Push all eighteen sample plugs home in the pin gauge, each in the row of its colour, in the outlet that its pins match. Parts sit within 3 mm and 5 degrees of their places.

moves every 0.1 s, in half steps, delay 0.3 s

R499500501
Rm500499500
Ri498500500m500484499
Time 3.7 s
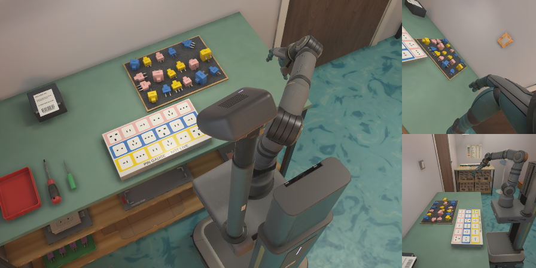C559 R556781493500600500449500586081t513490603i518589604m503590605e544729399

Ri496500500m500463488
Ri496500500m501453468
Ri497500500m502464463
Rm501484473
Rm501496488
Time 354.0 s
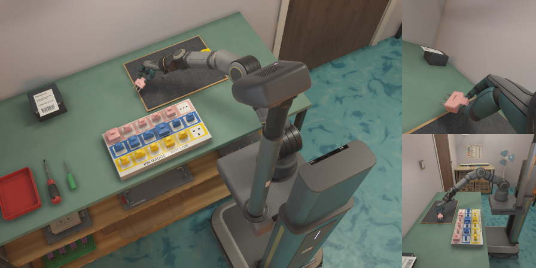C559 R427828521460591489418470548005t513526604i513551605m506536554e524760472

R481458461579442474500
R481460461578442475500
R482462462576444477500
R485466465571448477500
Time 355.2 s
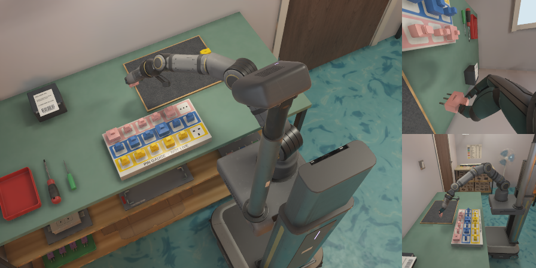C559 R420813509472577558410500456006t513526604i513551605m506537553e520750459

hold
hold
hold
Rt502514496m499496501
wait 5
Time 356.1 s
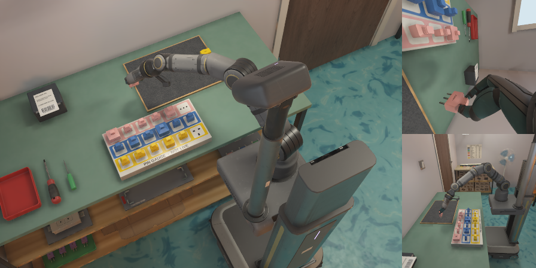C559 R420813509472577557410500456004t513526604i513551605m505534554e520750459

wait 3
B498498500
B491491500
B480480500
B470469501
R507494499 B462461501
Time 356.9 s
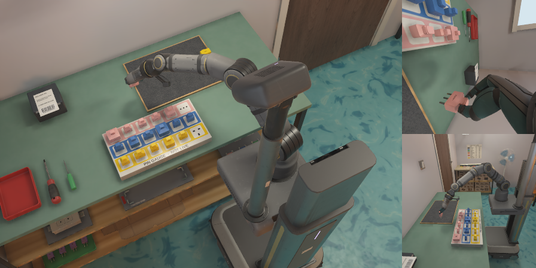C559 R421813509472577557410500456004t513526604i513551605m505533554e521750459

B457456501
B454454501
B455454501
B458458501
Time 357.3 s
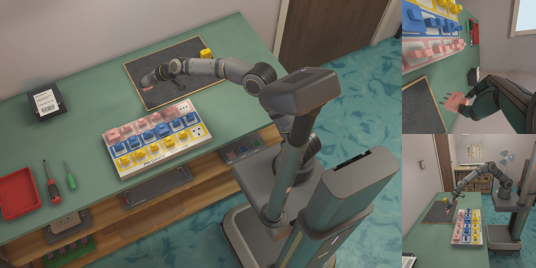C559 R440813502471577557410500456004t513526604i513551605m505533554e541749452

B464464500
B472472500
B482482500
hold
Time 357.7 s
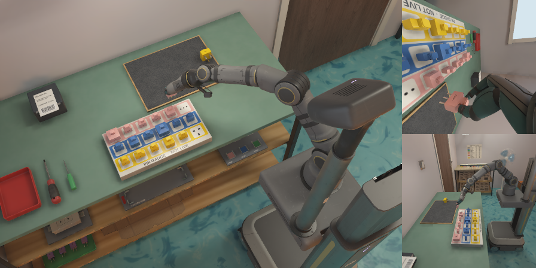C559 R461813495471577557410500455004t513526604i513551605m505533554e558750446

hold
hold
hold
hold
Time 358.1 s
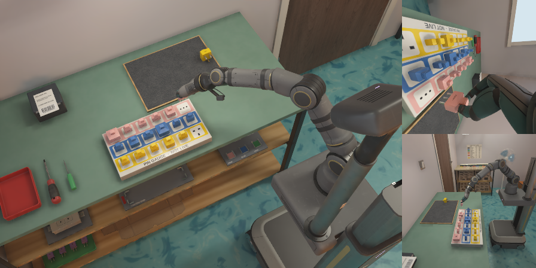C559 R469813492471577557410500455004t513526604i513551605m505533554e569750442

R503510503
R503524503500500503500
R505540506501498504500
R505550506503498506500
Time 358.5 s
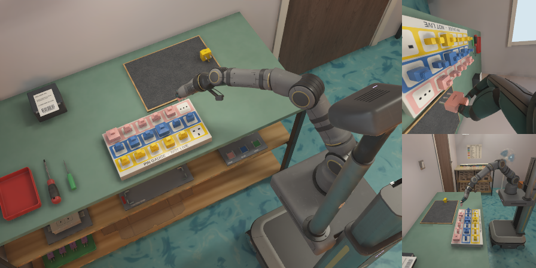C559 R469813492471577557410500455004t513526604i513551605m505533554e569750442

R505550506
R504548504
R503538503
R501528501
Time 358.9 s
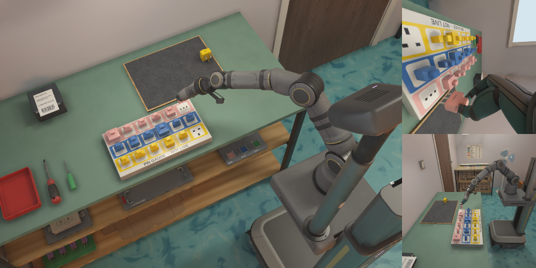C559 R469821493469576558411498455004t513526604i513551605m505533554e570753447

R501516499
hold
hold
hold
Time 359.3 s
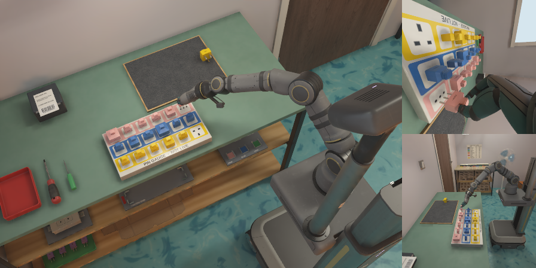C559 R469826493469575558411498455004t513526604i513551605m505533554e570755449

hold
R501502501500500503500
R501504501
R501508501501500501500
R500510500
R500510500
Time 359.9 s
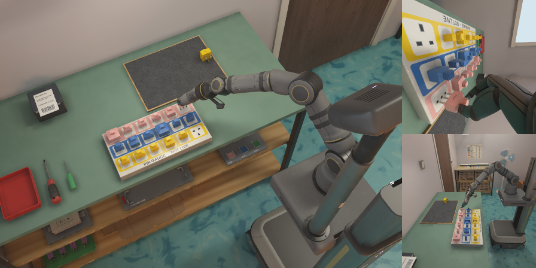C559 R469827493468575558411498455004t513526604i513551605m505533554e571756451

R500510500
R501508501
R501508501
R503506500
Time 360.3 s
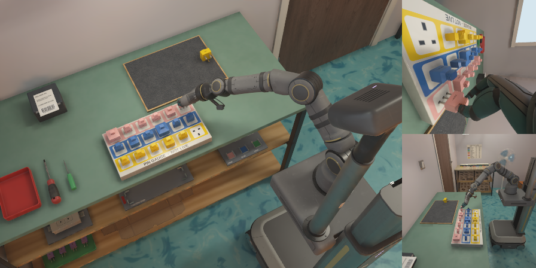C559 R469828493468575558411498455004t513526604i513551605m505533554e571757451

hold
hold
hold
R501510501
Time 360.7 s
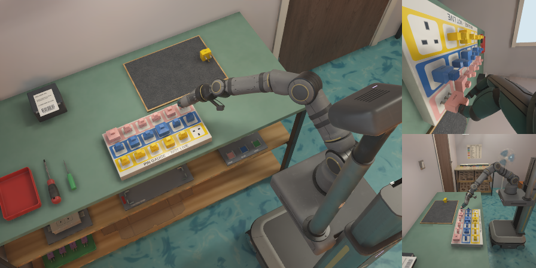C559 R469829493468575559411498455004t513526604i513551605m505533554e571758452

R501518501
R503524500
R504528502
R504526502
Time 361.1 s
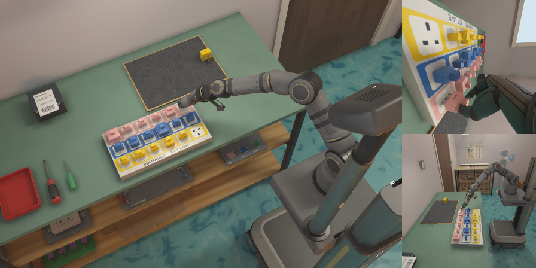C559 R469830493468574559411498455004t512526604i513551605m505533554e571758452

R504530502
R503530503
R503528503
R501516501499500499500
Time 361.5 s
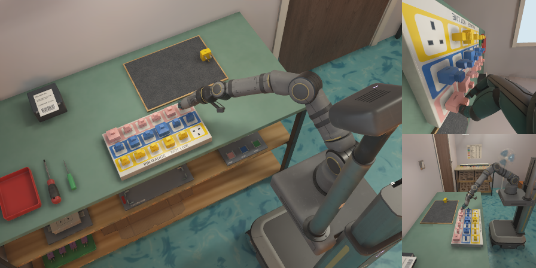C559 R469832493468574559411497455003t512527604i513552605m505533554e571759453

R501510501
R500502500
R500498500
R500496500
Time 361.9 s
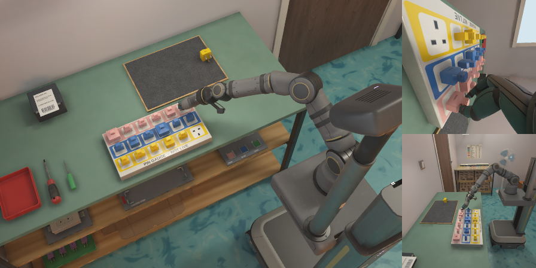C559 R470833493467574559411497455003t512527604i513552605m505533554e572760455

R500496500
hold
hold
hold
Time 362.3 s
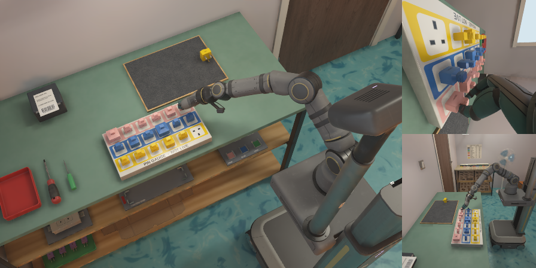C559 R469833493468574559411497455003t513527604i513552605m505533554e571760454

hold
Rt501514496
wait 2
Rt500507498i501493498
Rt500500499i500501500
Rt500499500
R500496500t500499500i500502500
R500488500t500498500i500502500
R504476502497502500500t500498500i500503500
R521462508493506498500t500494500i500505500m500500502
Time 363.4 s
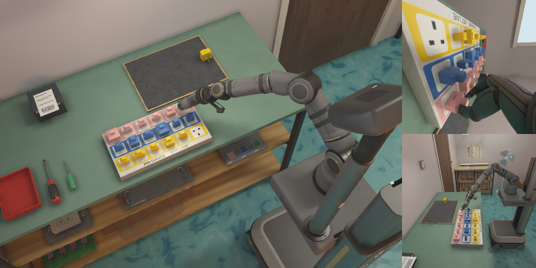C559 R469832493468574559411498455007t513524605i513554606m505533554e571759453

R543454518483514496500t500496500m500502506
R580460535471526494500i500503500
R614472548458538492500m501502505
R641484561447550492500e546450480
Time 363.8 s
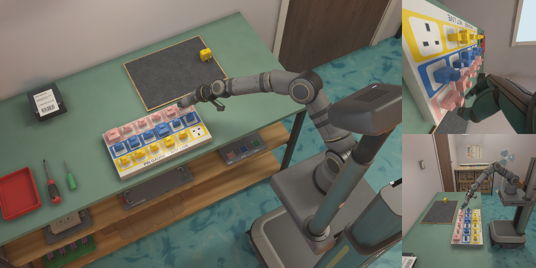C559 R471829493469576558410497456012t513521605i513557606m505533555e571757452

R655492567441556494500m500501503e549456483
R661496570439558498500m500501501
R664498570441558500500m500501501
R666498570442560504500
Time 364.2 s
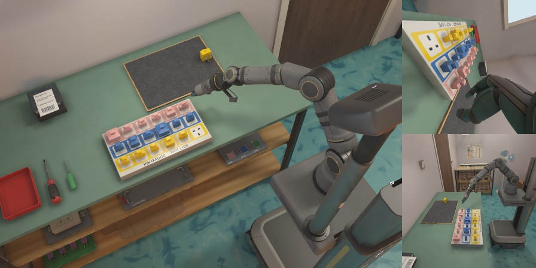C559 R492825502485590541402492481016t513519604i513560606m505536561e579747448

R669498571443560506500
R669500571446560512500
R669500571448560514500
R668502569451560517500
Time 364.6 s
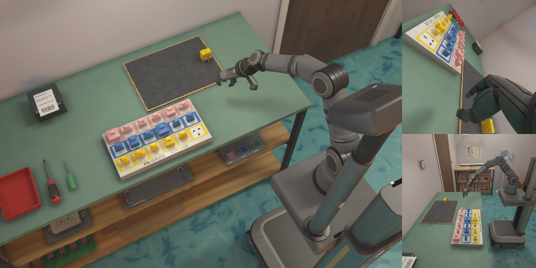C559 R518825512492599513402490517016t513519604i513560606m505536562e588744448

R669502568452560519500
R669502568455558522500
R671502566458556525500
R671504566460556528500
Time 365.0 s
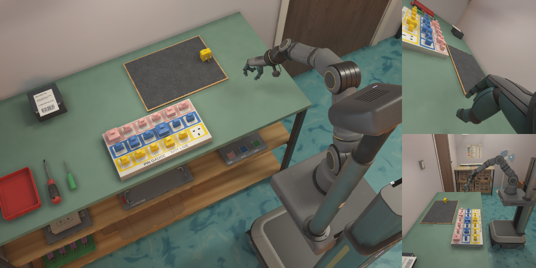C559 R545825522484598489414491551016t513519604i513560606m506536562e598744451

R671504564463554528500
R664504562466552528500e559548535
R654502557470548527500e556550532
R624502544478538523500
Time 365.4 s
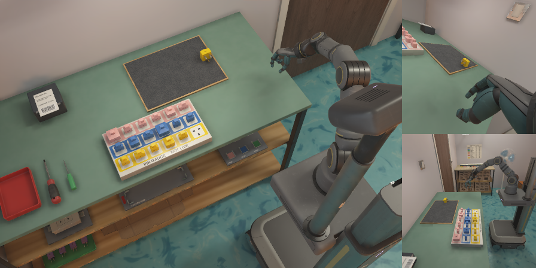C559 R568825531467591476433495574016t513519604i513560606m506536562e605747455

R591502531485528516500
R550502517492516510500
hold
R506500503
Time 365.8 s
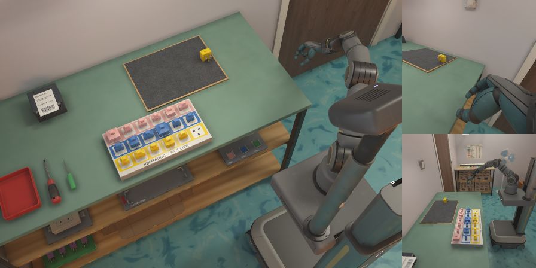C559 R591825539448581473454499589016t513519604i513560606m506536562e615755460

hold
hold
hold
hold
hold
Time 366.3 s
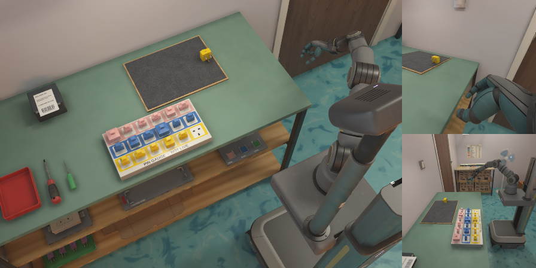C559 R595825541444579474458500591016t513519604i513560606m506536562e618758461

R499500501
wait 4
B500497504
B500492510
R500500500 B501486517
B502479524
B502473532
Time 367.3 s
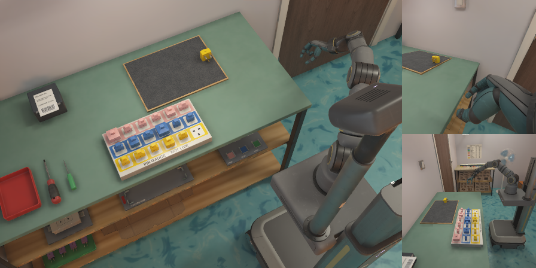C559 R594825541445579474457500590016t513519604i513560606m505536562e618758462

B502467539
B503462546
B504457553
B505452559
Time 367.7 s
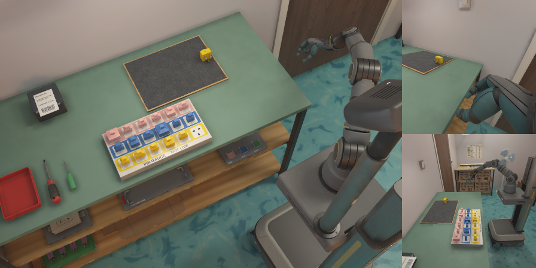C559 R591825544446579470451500587016t513519604i513560606m505536562e620758466

B506447565
B507442570
B507438575
B508435579
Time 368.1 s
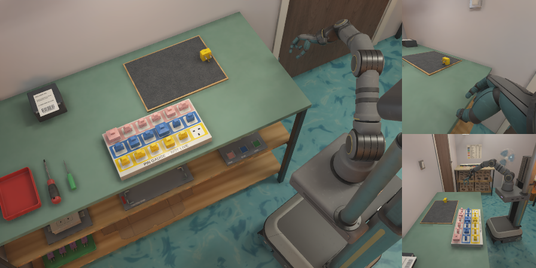C559 R583825550452579461437500578016t513519604i513560606m506536562e625758478

B508432583
B509430586
B509428588
B510426590
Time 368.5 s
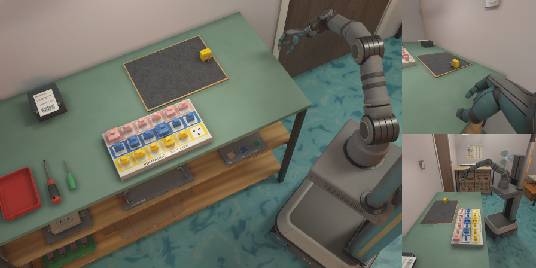C559 R573825554460579453424500564016t513519604i513560606m506536562e627758490

B510424592
B510424593
B510424593
B510425592
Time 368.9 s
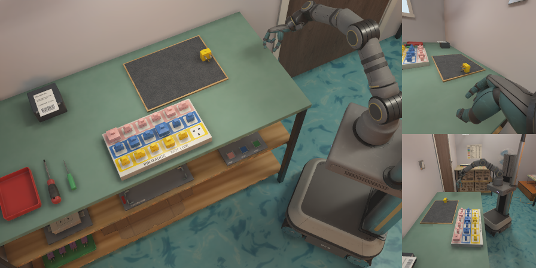C559 R558825557473579445410500544016t513519604i513560606m505536562e627758508

B510425591
B510427589
B509429587
B509432583
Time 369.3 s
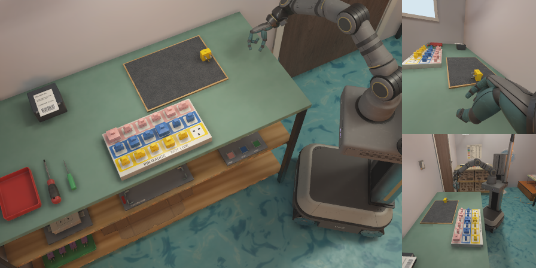C559 R543825557488579440402500520016t513519604i513560606m505536562e622758526

B508434580
B508438576
B507442571
B506446566
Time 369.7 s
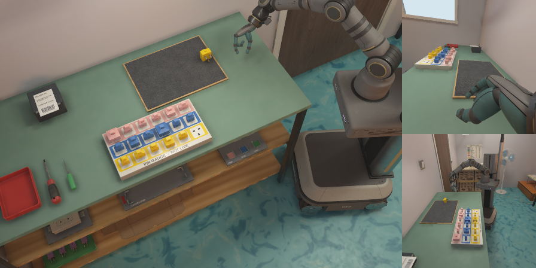C559 R528825552504579439400500493016t513519604i513560606m506536562e610758545

B505450560
B504455554
B504461548
B503467542
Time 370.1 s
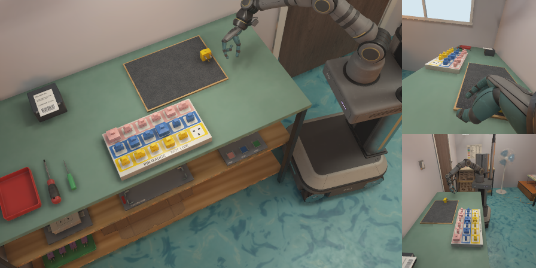C559 R518825547516579440403500475016t513519604i513560606m506536562e601758555

B502472534
B501478526
B501484519
B501490512
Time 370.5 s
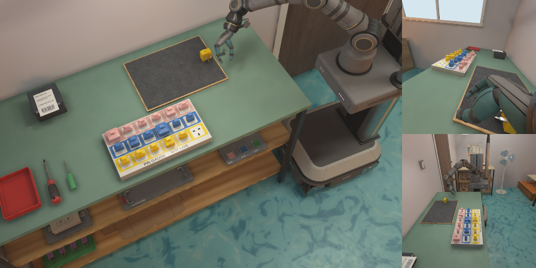C559 R512825542523579443407500463016t513519604i513560606m505536562e594758560

B501494505
B502488501
B505474500
B508457500
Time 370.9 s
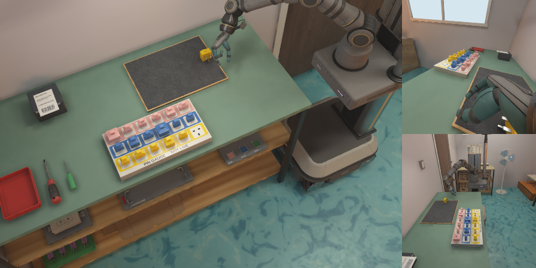C559 R511825540525579444408500460016t513519604i513560606m506536562e591758562

B510448500
B511445500
B510451500
B507462500
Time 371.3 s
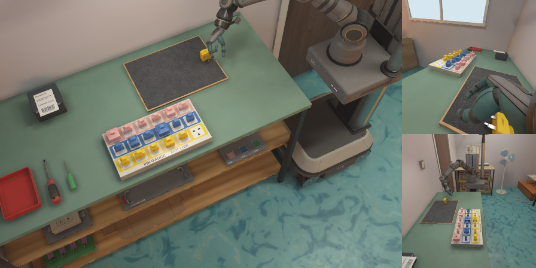C559 R504825550525579444408500460016t513519604i513560606m506536562e586758569

B504479500
hold
hold
hold
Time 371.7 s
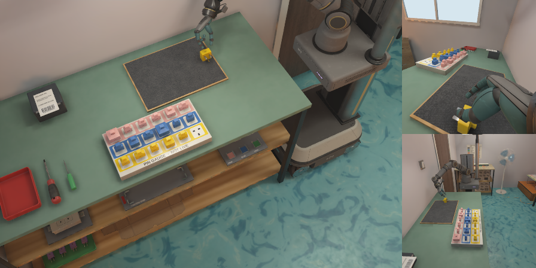C559 R493826565525579444408500460016t512519604i513560606m505536562e574758585

hold
hold
hold
R494510508500498500500
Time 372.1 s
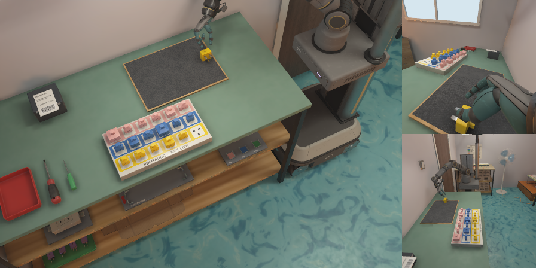C559 R493825565525579444408500460016t513519604i513560606m505536562e573758586

R488520519500496500500
R483536529500494500500
R482546530500494500500
R486550523
R492550512
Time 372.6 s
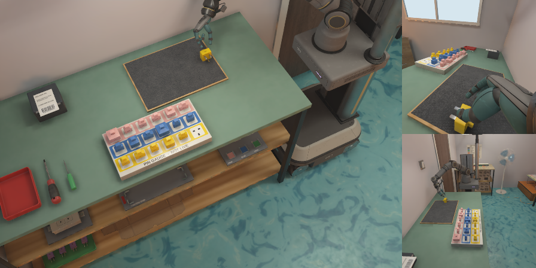C559 R492826566525579444409500459016t513519604i513560606m506536562e572759587

R496546504
R500542500
R500534500
R500524500
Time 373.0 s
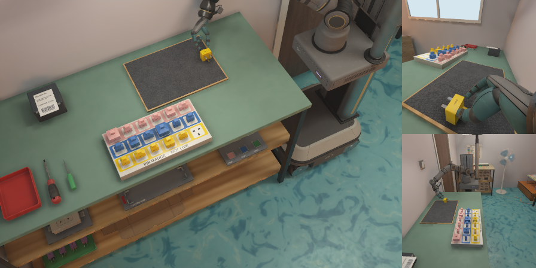C559 R490834570527579445410500456016t513519604i513560606m505536562e568768589

hold
hold
hold
hold
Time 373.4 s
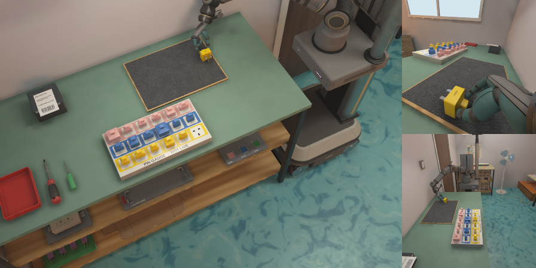C559 R490840570527579445410500456016t513519604i513560606m505536562e567771590

R500502500t500505500i500494500
hold
Rt500505500i500494500
Rt500504500i500494500
R500500500t500504500i500494500
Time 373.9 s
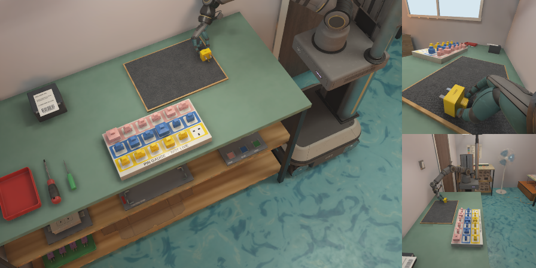C559 R489841570527579445410500457013t513521604i513557606m506536562e567771590

Rt500501500i500497499
Rt501512496i502487495m500500499
R500498500t503524490i505476489m500500497
R500488500t504532484i506470483
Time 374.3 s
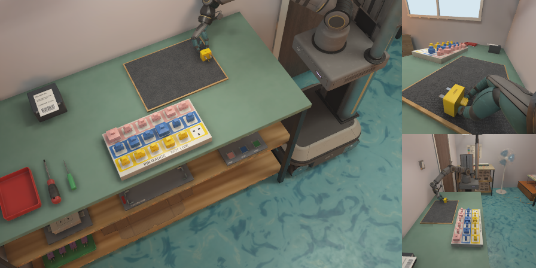C559 R489841570527579445410500457007t513525605i513552606m506537562e567772590

R501476499501498499500m500500497
R507458493503498492500i507469483m500500497
R518446487506496483500
R538446476516492464500m500500497
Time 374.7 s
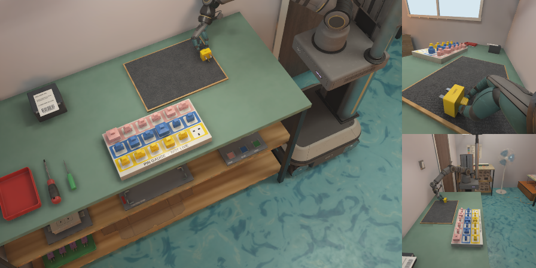C559 R489840570527579445410500456004t513527604i513551605m506537559e567771590

R558456466527490446500
R577468460539492430500
R588474460551496422500m500500498
R591476466562500422500
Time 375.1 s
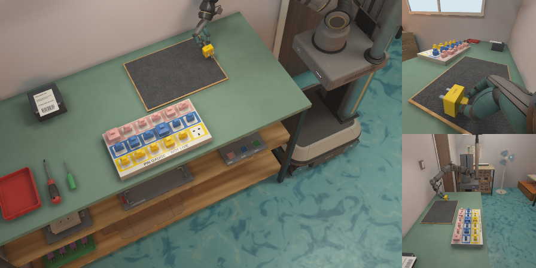C559 R493833568537578449412512454004t513527604i513551605m506537556e568767587

R590474475570506428500
R589474482579510439500m500501498
R587472489585516448500
R584472494590520459500
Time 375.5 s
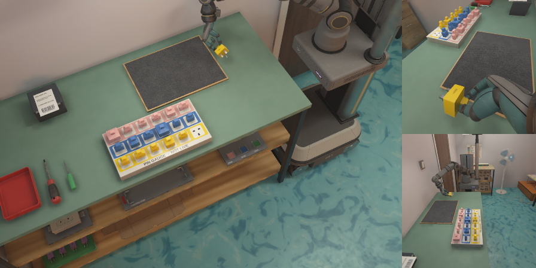C559 R508828563568567470427558462004t513527604i513551605m506537554e569762577

R579472501594522469500
R575470502596524481500
R570472506597524491500e550474412
R566470507596526502500
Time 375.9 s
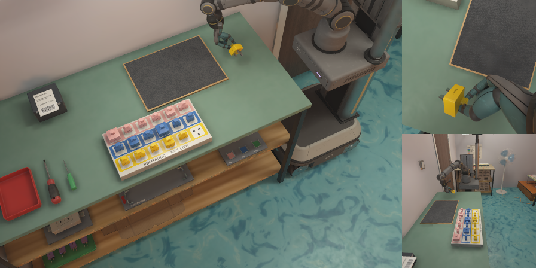C559 R522824562584553490446584502005t513527604i513551605m506538553e572757564

R565470509597526512500
R560470510597524523500
R558470507593522531500
R553470508587520537500
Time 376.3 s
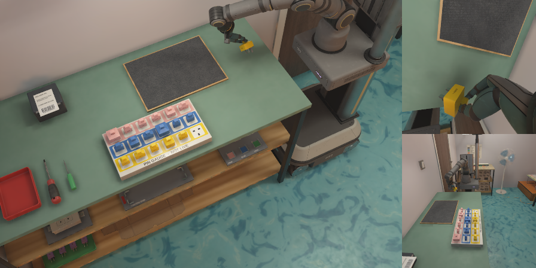C559 R535819563586550507455569557005t513527604i513551605m506538553e582751547

R549472507580516541500
R538478506565512536500
R527484503547508528500
hold
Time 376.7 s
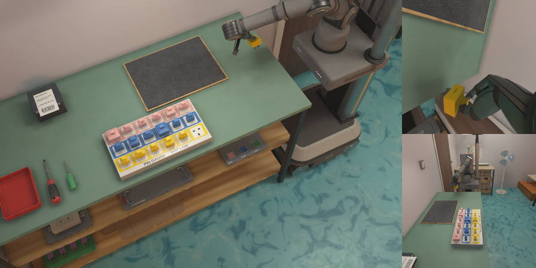C559 R543815565579557522455530584005t513527604i513551605m506538553e590749539

R507496502
R501498501504500502500
hold
hold
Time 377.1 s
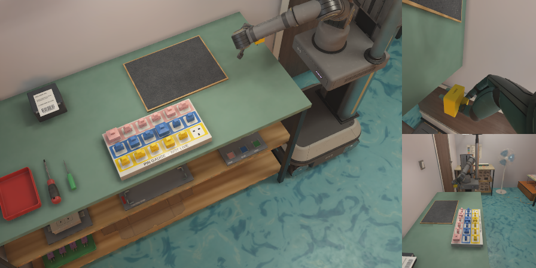C559 R547812565571562533457501590005t513527604i513551605m506538553e597748533

hold
hold
R500500503
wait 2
R499500501
R499500501t503529486i507468482
hold
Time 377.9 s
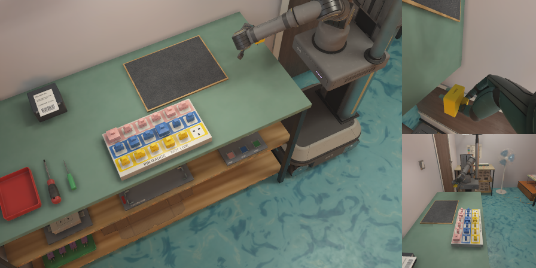C559 R547812566571562534457500590005t513527604i513551605m506538553e597748533

hold
Rm499496501
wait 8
B499502498
B498507494
B495515486
B493524478
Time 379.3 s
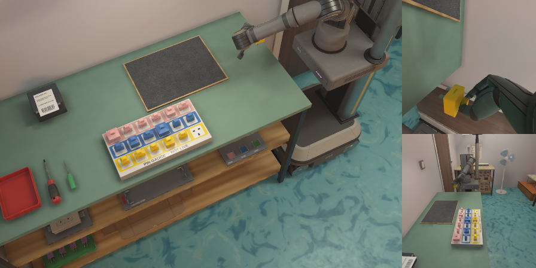C559 R547812566571562534457500590003t513527604i513551605m505534554e597748533

B490532470
B488540463
B486547457
B485554451
